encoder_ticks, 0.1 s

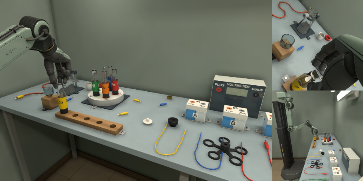R joints -7 -11 125 12 -79 -19, 466 112 174, 1 0 -100, 89 47 1, 39, tips 19 27 148, 31 85 150, 8 85 150, -13 48 79. Torso joints 787. Base. Camera 20 -583 427, 78 51 -37, 54 -84 -1
1963,1927,3473,2187,1146,1835,39,19,27,148,31,85,150,8,85,150,-13,48,79,787,0,0,2048

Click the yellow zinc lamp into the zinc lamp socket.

1961,1920,3451,2186,1175,1831,39,19,27,148,31,85,150,8,85,150,-13,48,80,787,0,0,2048
